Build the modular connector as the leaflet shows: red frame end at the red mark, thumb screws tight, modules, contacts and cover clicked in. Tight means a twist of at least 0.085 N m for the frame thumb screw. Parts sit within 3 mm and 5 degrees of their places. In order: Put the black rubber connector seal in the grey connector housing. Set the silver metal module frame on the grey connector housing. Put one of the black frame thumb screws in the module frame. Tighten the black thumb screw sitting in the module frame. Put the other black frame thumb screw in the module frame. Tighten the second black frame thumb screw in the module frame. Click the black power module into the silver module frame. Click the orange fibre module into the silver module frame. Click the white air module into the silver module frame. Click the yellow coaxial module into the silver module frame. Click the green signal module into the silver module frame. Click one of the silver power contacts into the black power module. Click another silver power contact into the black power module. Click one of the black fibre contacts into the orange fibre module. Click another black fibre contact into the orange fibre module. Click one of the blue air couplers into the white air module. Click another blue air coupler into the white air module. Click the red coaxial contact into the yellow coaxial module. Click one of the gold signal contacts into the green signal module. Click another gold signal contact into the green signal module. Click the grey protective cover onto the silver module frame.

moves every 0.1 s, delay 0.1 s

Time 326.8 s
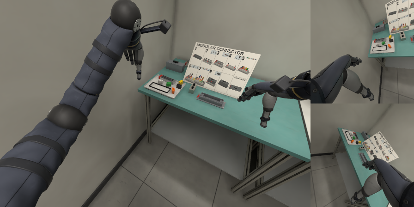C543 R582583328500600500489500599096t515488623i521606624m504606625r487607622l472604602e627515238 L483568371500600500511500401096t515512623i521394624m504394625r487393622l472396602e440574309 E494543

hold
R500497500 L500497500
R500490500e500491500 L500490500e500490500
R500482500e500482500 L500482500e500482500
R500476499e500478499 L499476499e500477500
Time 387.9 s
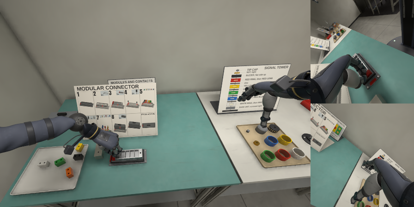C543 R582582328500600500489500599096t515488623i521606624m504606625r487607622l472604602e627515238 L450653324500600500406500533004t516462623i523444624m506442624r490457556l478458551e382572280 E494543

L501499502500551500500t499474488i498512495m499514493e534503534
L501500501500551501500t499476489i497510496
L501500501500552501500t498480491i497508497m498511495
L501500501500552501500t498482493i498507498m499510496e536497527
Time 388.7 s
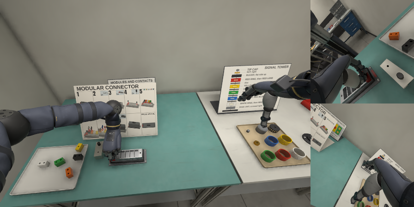C543 R582583328500600500489500599096t515488623i521606624m504606625r487607622l472604602e627515237 L450653324501600500517500599004t514462623i524444624m506442625r490457556l478458551e407570300 E494543

hold
hold
Lt498489496i499504498m500508497
Lt499494498i500502499m500505498
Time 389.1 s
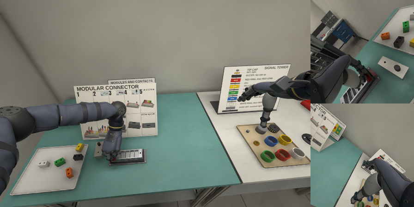C543 R582583328500600500489500599096t515488623i521606624m504606625r487607622l472604602e627515238 L450653324500600500524500597005t514463623i523444624m507442625r490457556l478458551e408570301 E494543

Lt500498499i500501500m500502499
L500500500500498500500t500501500i500499500m500499500
L500500500500494500500t500502500i500498500m500498500
L500500500500489500500t500503500i500497500m500497500
L500500499500474500500t500503500i500497500m500497500
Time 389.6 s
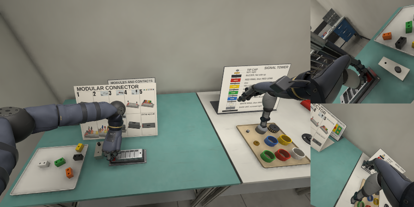C543 R582583328500600500489500599096t515488623i521606624m504606625r487607622l472604602e627515238 L450653324500600500515500599010t514465624i524441624m507439625r490457556l478458551e407571300 E494543

L500500499500458500500i499497500e477503487
L499500500500451500500
L499499500500450500500t500502501r500502503l500500502
L499500499500449500500i501499501r501503504l500500503e465501473
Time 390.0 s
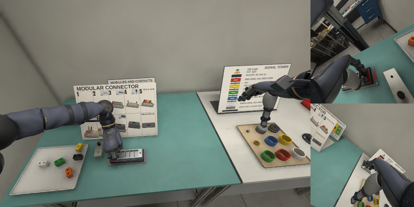C543 R582582328500600500489500599096t515488623i521606624m504606625r487607622l472604602e627515237 L450652324499600500450500587015t514468624i523438624m507437625r490458557l478458552e396572293 E494543

L499500499500449500500t501502500r500501506l501502505
L499500499501449499500t501501500i501499501m500499500r500500504l500501503e465495468
L499500499501449499500i500499500r500501503
L500499499500449500500r500500502l500500502
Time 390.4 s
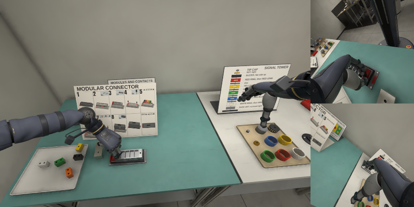C543 R582583328500600500489500599096t515488623i521606624m504606625r487607622l472604602e627515238 L450653324499600500404499529018t515470624i524437626m507436625r490460563l478460556e382571280 E494543

L500500499500451500500r500500502e477487473
L501499500501461499500r500500502e486483484
L501499500501471499500r500500502l500500501e493479494
L500500500501476500500
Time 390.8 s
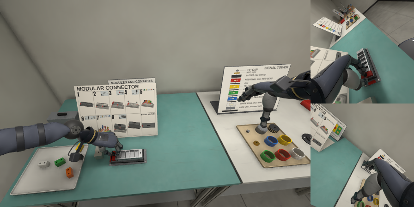C543 R582583328500600500489500599096t515488623i521606624m504606625r487607622l472604602e627515238 L450652324500600500405500470019t515470624i524437625m507436625r490460565l478460558e376564274 E494543

L500500499500477500500e497492496
L501500498500477500500l501501501e494505490
L501500498500477500500e492519484
L500500499500476500500e492529480
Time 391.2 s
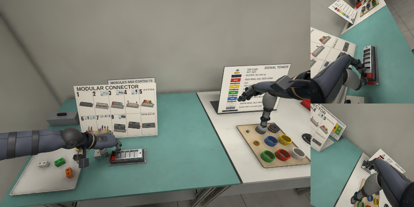C543 R582583328500600500489500599096t515488623i521606624m504606625r487607622l472604602e627515238 L450653323500600499420500440019t515470624i524437625m507436625r490460566l479461559e374565270 E494543

L499500501500475500500e494532480
L500500501500472500500e498534482
L500500500500464501500
L500500500501457501500
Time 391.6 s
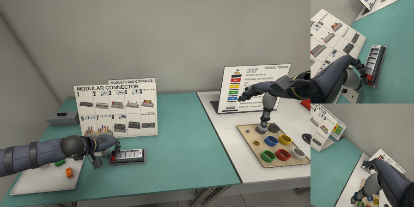C543 R582583328500600500489500599096t515488623i521606624m504606625r487607622l472604602e627514238 L450653323500600498453498412019t515470624i524437625m507436625r490460566l479461559e373579262 E494543

L501499501501453500500
L501500501501450500500
L501501501500449501500e529531524
L502501500500449501500e535527530
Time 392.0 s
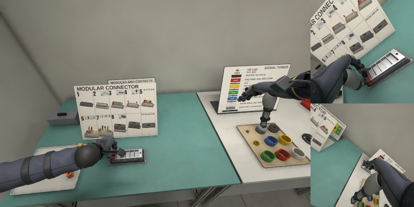C543 R582583328500600500489500599096t515488623i521606624m504606625r487607622l472604602e627514238 L450653324501600500523500403019t515470624i524437625m507436625r490460566l479461559e381592268 E494543

L502500500500449501500
L501500500499451501500e540525525
L501500499499457501500e535517522
L502500499499465501500e525494528
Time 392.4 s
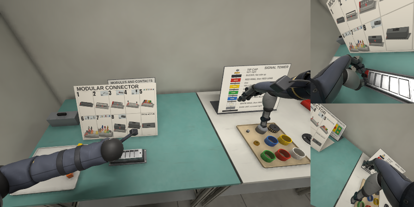C543 R582583328500600500489500599096t515488623i521606624m504606625r487607622l472604602e627514238 L450652323501600501581500442019t515470624i524437625m507436625r490460566l479461559e396602277 E494543

L501501500499480501500e513485523
hold
hold
hold
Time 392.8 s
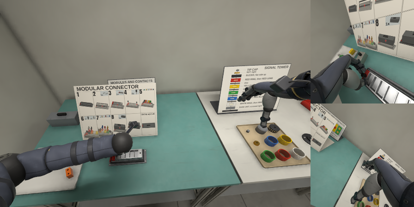C543 R582583328500600500489500599096t515488623i521606624m504606625r487607622l472604602e627514237 L450653323500600500590500457019t515470624i524437625m507436625r490460566l479461559e399599283 E494543

L500499499500501500500t500495500i500505500m500505500
L500499500500503500500
L500500500500506500500t500495500i500505500m500505500
L500500500499511500500t501496499i500502499m500502499
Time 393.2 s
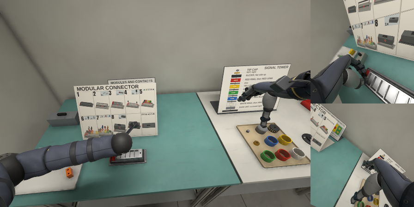C543 R582583328500600500489500599096t515488623i521606624m504606625r487607622l472604602e627514238 L450652323500600500588500453010t515466625i524442625m507441625r490460566l479461559e398598283 E494543

L499500500500526500500t502485495i499506498m499506497r500500498l500500498
L499500500500541500500t502480492i498508496m499508495r500500497e470477488
L498500500500549500500t502478491i498509497m499509496r500500497l501500497
L498500500500551500500t501477490i498509496m500509496r500500497e463470477
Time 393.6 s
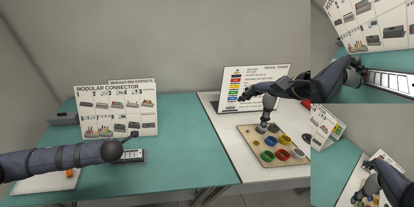C543 R582583328500600500489500599096t515488623i521606624m504606625r487607622l472604602e627514238 L450653323500600499552499415004t517463624i523444624m506443624r490460563l479461557e387590278 E494543

L498499500500551500500t501474488i498511495m500510495r500500497l501499498
L498499501500551499500t500476489i498511495m500509495r500500497l500500498
L498500501500551499500t499477490i498510496r500500497l500500498e475470477
L498500501500550499500t498478490m500508496l500500498
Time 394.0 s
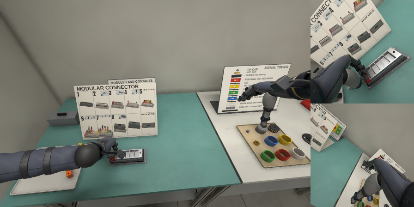C543 R582583328500600500489500599096t515488623i521606624m504606625r487607622l472604602e627514238 L450653323499600499479499402004t518462623i523444624m506443624r490460560l479460554e375578268 E494543

L498500501500545499500t498480491i499509496r500499497l500499498
L499500501500539499500t497481492l500499498e497468506
L499500501500534499500m500508496
L500499501500528499500t497482492i498508497r500499499l500499499
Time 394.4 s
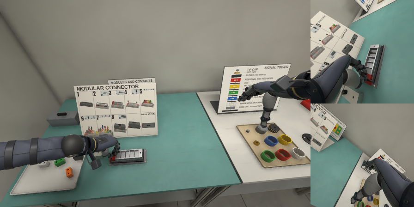C543 R582582328500600500489500599096t515488623i521606624m504606625r487607622l472604602e627514238 L450653323500600499428499431004t517462623i524444624m506442624r490459557l478459552e374564270 E494543

L500499501500522499500
L499499501500518500500t497485494i498506498m499507497r499499499e510482514
Re502502500 L499499502500518501500t499482492i498508497m499509496r499498499e502503503
L500500502500519500500t499480492i498509497m499510496
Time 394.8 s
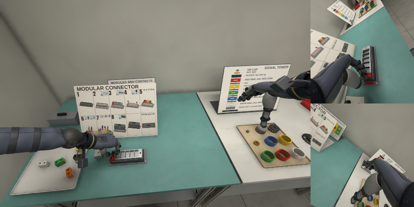C543 R582583328500600500489500599096t515488623i521606624m504606625r487607622l472604602e627515238 L450653323499600499410499456004t516462623i524444624m506442624r490458556l478458551e377558275 E494543

L499500502500525499500t499478491i498511496m500511495e497530493
L499499502500533500500e501536496
L500499502500539500500t498479491i498510496
L500500502500544500500t498481492i498509496m500510495
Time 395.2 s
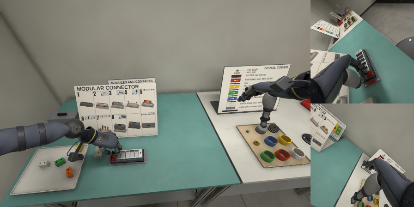C543 R582583328500600500489500599096t515488623i521606624m504606625r487607622l472604602e627515238 L450653323499600500400499500004t516462623i524444624m506442625r490457556l478458551e378570275 E494543

L500500502500549499500t498483493i498508497m499509496
L501500501499551500500t497485494i498507497e531508533
L501500501499551500500m499509496
L501499501500551500500t498486495m500508497e535502531
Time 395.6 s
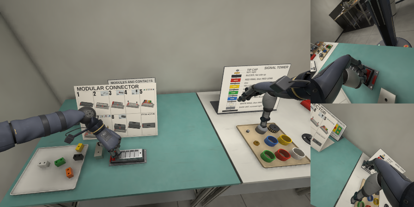C543 R582582328500600500489500599096t515488623i521606624m504606625r487607622l472604602e627515238 L450652324500600500426500567004t514462623i524445624m505442625r490457556l478458551e389574287 E494543

L501499501500551501500i498506498
L501500500500551501500e536496527
L501500500500550501500
L501499500500545501500t499486495m500507497e529492519
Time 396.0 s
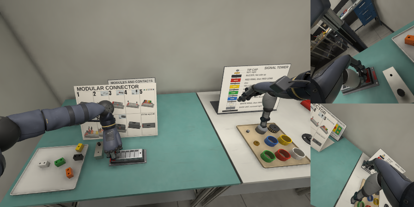C543 R582583328500600500489500599096t515488623i521606624m504606625r487607622l472604602e627515238 L450653324501600500491500600004t514463624i524444624m506442625r490457556l478458551e403573297 E494543

L501500500500536501500t499487495
L501500500500520501500t498488496i499505498
Lt498489496m500507497
L500500499500501501500
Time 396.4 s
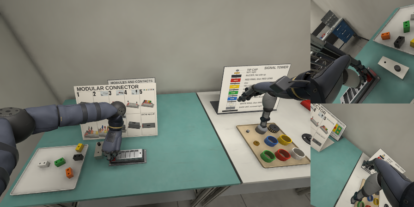C543 R582583328500600500489500599096t515488623i521606624m504606625r487607622l472604602e627515238 L450653324500600500524500597005t514463624i524444624m506442625r490457556l478458551e408571301 E494543

Lm500506497
Lt499492497i499503499m500504498
L500500500500499500500t500498500i500501500m500501500
L500499500500497500500t500501500i500499500m500499500
L500500500500494500500t500502500i500498500m500498500
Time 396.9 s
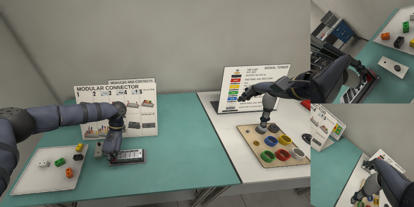C543 R582583328500600500489500599096t515488623i521606624m504606625r487607622l472604602e627515238 L450653324500600500523500597006t514464624i524444625m506442625r490457556l478458551e408571301 E494543

L500500500500488500500t500503500i500496500m500497500e495498498
L500500499500472500500t500503500i500496500m500496500
L500500500500458500500i500497500
L498500500500451500500t500502500e470505480
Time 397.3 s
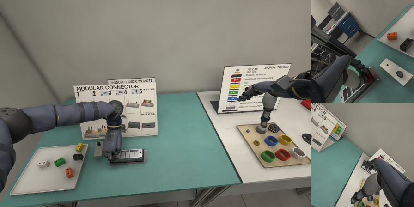C543 R582582328500600500489500599096t515488623i521606624m504606625r487607622l472604602e627515237 L450652324500600500493500600014t514467624i524440625m506438625r490457556l478458551e402572297 E494543

L498500500500449500500i500499500r500501502l500500502
L499500499500449500500t501502500i500498500r500502506l500501503e465500473
L499500499500449500500i500498501r500501504l500501503
L500499499501449499500m501500500l501502505e465495468
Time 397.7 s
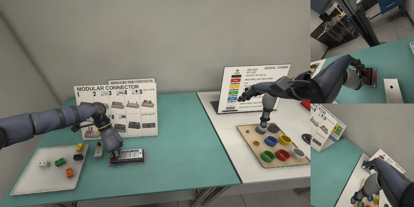C543 R582583328500600500489500599096t515488623i521606624m504606625r487607622l472604602e627515238 L450653324499600499427500568017t514469624i524438625m506437625r490459560l478459554e389573287 E494543

L500499499501449499500r500502504
L499499499501449500500l500500503e472490469
L499500499501452500500l500500502
L501499499501462499500r500500502e487481486
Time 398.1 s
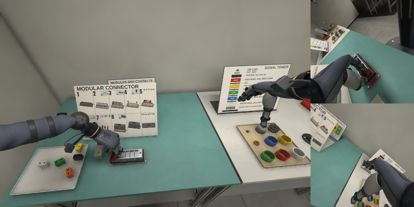C543 R582582328500600500489500599096t515488623i521606624m504606625r487607622l472604602e627515238 L450652324499600499400499499018t515470624i524437626m507437625r490461564l478460558e377568274 E494543

L501500499500472499500
L500500500500476500500r500499501
L500500499500477500500r500499501e497492496
L501499499500477500500e494505490
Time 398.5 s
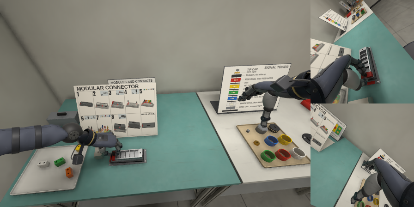C543 R582582328500600500489500599096t515488623i521606624m504606625r487607622l472604602e627515237 L450652323499600499409499458018t515470624i524437626m507437625r490460566l478461559e375562272 E494543

L501500498500476500500e492522483
L500500500500475500500e492531479
L499500501501475500500e495532480
L499500501501470501500e498532483
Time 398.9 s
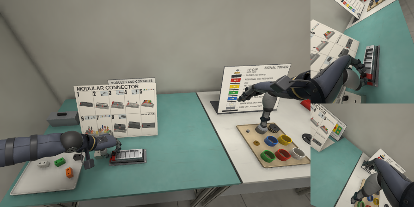C543 R582583328500600500489500599096t515488623i521606624m504606625r487607622l472604602e627515238 L450652323500600499430499429018t515470624i524437626m507437625r490460566l478461559e372573265 E494543

L500500500500462501500
L500500500500456500500
L501500501501452500500
L501500501501450501500
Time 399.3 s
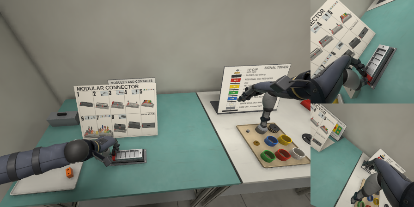C543 R582583328500600500489500599096t515488623i521606624m504606625r487607622l472604602e627515238 L450652323500600499480499402018t515470624i524437626m507437625r490460566l478461559e376586264 E494543

L502500501500449501500
L502501500500449501500e536528529
L502501500500449501500e539523530
L501500500500452501500
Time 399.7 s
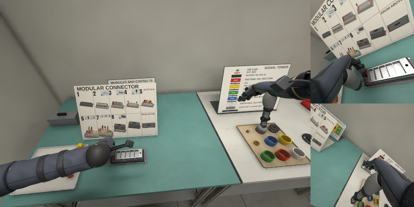C543 R582583328500600500489500599096t515488623i521606624m504606625r487607622l472604602e627515238 L450652323501600500553500415018t515470624i524437626m507437625r490460566l478461559e389598274 E494543

L502500499499458501500e534515522
L502501499498468501500e522491528
L500500501499484501500
L499499501499495501500e503491509
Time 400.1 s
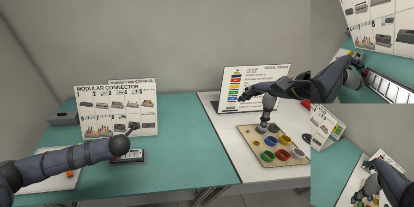C543 R582583328500600500489500599096t515488623i521606624m504606625r487607622l472604602e627515238 L450653324501600501590500455018t515470624i524437626m507437625r490460566l478461559e399599283 E494543

hold
hold
L500500500500502500500t500496500i500506500m500505500
L501501500500503500500
